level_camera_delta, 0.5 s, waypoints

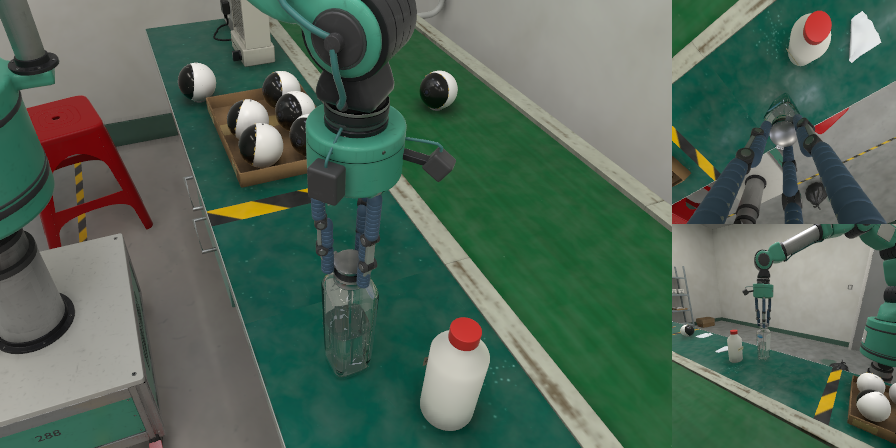R 22 482 480, 0 100 0, 52 0 -85, 40. Camera 689, 1 66 75, 100 -1 0

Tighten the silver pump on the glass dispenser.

R499501499500499500530
